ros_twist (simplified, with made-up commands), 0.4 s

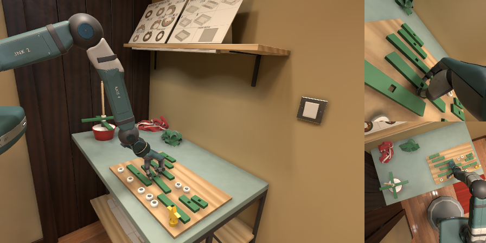R 599 68 28, 3 -12 -99, 96 27 0, 12, tips 15 27 125, 15 64 126, 7 43 74. Base. Camera 413 -659 520, 35 88 -30, 93 -35 8

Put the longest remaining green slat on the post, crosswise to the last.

twist: {linear: {x: -0.027, y: 0.040, z: 0.075}, angular: {x: 0.15, y: 0.04, z: -0.14}}
gripper: {position: 0.000}
thumb: {thumb_x: 0.001, thumb_y: 0.018, thumb_z: -0.004}
index: {index_x: 0.001, index_y: -0.013, index_z: -0.003}
middle: {middle_x: 0.000, middle_y: 0.000, middle_z: -0.010}
cmd_vel: {linear: {x: 0.000, y: 0.000}, angular: {z: 0.000}}
